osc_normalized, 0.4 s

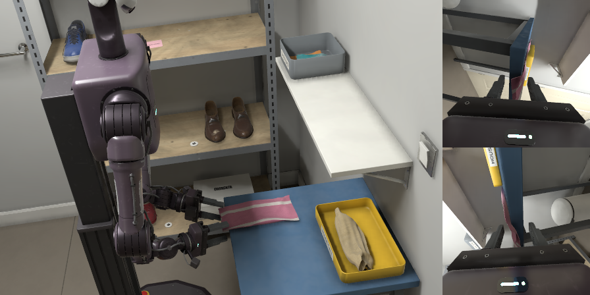R 287 -57 -7, 93 34 -16, -17 0 -99, 54. L 285 48 -7, 93 -34 -17, 18 0 98, 49. Base. Camera 240 -1318 1207, 4 82 -57, 99 -12 -9

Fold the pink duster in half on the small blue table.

[0.047, 0.005, 0.019, 0.000, 0.000, 0.000, 0.26, 0.046, 0.001, 0.022, 0.000, 0.000, 0.000, 0.27, 0.000, 0.000, 0.000]
